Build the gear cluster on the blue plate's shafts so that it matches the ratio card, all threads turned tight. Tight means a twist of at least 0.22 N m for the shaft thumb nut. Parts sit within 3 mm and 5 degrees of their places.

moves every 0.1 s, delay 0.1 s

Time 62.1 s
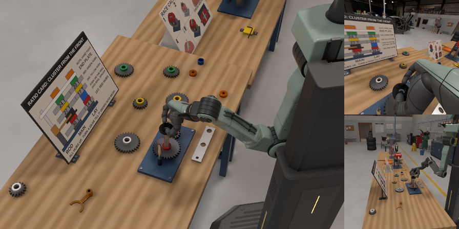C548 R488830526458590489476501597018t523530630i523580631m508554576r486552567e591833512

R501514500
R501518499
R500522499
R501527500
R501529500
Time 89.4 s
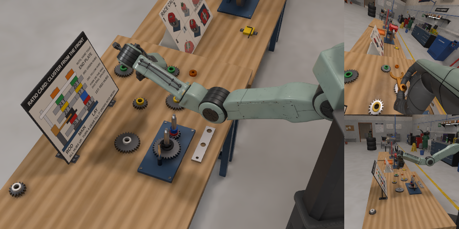C548 R471819581485597519580500560007t523537629i524572631m508554575r487552567e531785512

B438500501
B439500501
B440500501
B442500501
B445500501
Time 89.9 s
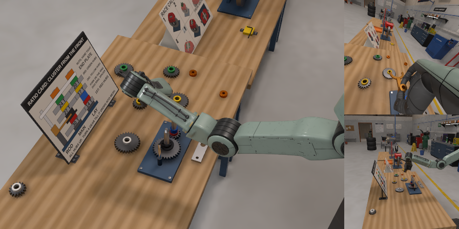C548 R476819549485597519580500561007t523537629i524572631m508554575r487552567e537785478

B449500501
B454500501
B459500501
B465500501
B471500501
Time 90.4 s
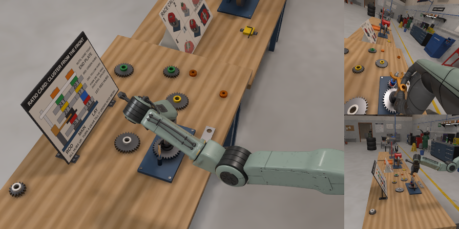C548 R481819520485597519579500561007t523537629i524572631m508554575r487552567e542785451

B478500500
B486500500
B493500500
hold
hold
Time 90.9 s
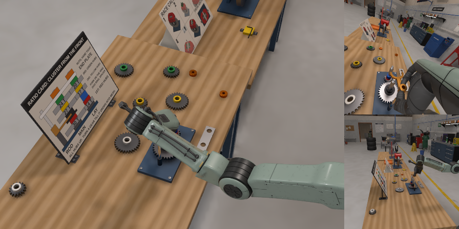C548 R482819511485597519579500561007t523537629i524572631m508554575r487552567e543785440

hold
hold
hold
hold
hold
R501506499
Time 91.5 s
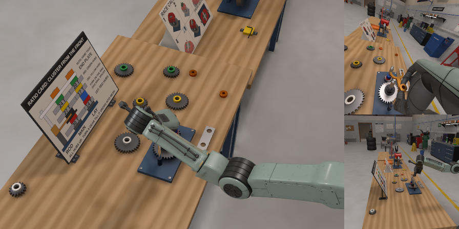C548 R482819511485597519579500561007t523537629i524572631m508554575r487552567e543785440

R501515497
R501521497
R501523498
R501518499t502509497i502489494
R500511499
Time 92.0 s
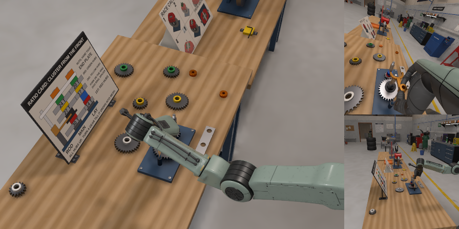C548 R483827510485597519579500561007t523537629i524572631m508554575r487552567e545787439

R500505499
hold
hold
R500501501
R500504502
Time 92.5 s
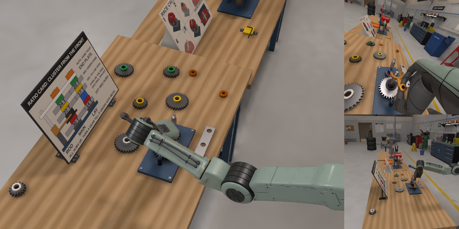C548 R482831510485597519579500561007t523536629i525572631m508554575r487552567e545788439

R500508502
R501511500
R501513499
R500515499
R500518499
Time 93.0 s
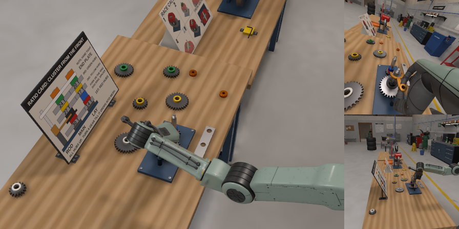C548 R483836510485597519579500561007t523536629i525572631m508554575r487552567e546789439

R500522499
R500523500
R500520500
R500513500501499500500
R500508500500497500500
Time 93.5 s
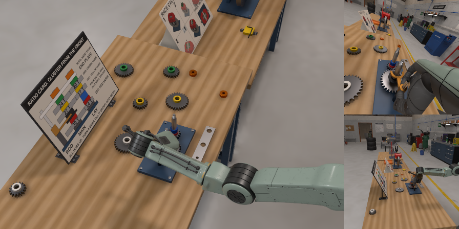C548 R483848510485597519579500561007t524536629i525572631m508554575r487552567e546790438

R500506500500496500500
R500505500500496500500
R500504500500501500500
R500503500500506500500
R499502500500508500500
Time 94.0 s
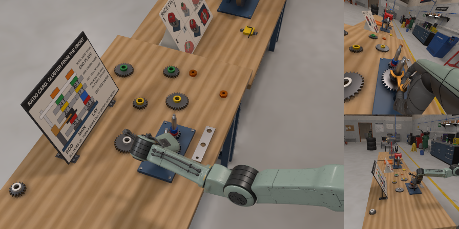C548 R483850510485597520578499563008t523536629i525572631m508554575r487552567e547791438

R499502500499507500500
R500503500499501500500
R500504500499496500500
R500506499500496500500
R500507500
